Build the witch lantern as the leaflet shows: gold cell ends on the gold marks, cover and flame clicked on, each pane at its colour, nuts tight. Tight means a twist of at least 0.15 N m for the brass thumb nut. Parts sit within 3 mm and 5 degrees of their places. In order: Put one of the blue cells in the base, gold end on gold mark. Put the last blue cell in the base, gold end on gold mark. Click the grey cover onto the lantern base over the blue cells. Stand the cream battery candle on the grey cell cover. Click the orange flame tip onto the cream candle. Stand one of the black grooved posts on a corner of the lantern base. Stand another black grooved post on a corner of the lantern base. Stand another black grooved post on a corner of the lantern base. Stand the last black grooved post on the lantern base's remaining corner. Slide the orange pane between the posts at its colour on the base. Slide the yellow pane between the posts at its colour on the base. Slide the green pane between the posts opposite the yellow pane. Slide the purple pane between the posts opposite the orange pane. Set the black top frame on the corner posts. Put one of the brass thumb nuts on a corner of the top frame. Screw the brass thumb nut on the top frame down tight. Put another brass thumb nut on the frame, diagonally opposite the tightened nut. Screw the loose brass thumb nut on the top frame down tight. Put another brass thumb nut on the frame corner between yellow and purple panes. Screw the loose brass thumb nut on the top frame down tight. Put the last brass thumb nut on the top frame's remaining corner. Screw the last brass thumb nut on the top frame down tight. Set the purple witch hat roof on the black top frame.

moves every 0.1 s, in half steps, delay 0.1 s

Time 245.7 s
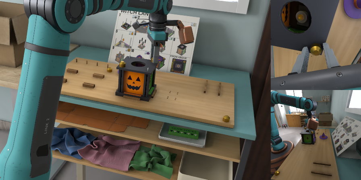C526 R525616554500600499474501597034

R499498499500364500500
R499498499500364500500
R499498499499364501500
R499496499499364501500
R499498499499364501500
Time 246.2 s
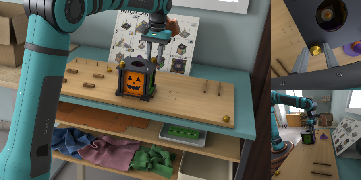C526 R525615554501600499406501535034

R497498497500366500500
R497498497500366500500
R499496499499388501500
R499496499499428501500
R500498500499466501500
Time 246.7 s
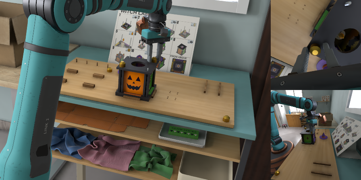C526 R525615554501600499416501446034

R499498499
hold
hold
R499496499500500500466
hold
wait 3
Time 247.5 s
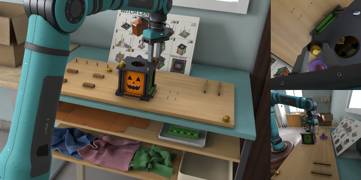C526 R525615554501600499425500434034

R497498497
R497498497500508500500
R497498497501546499500
R497498497501590499500
R497498497501624499500
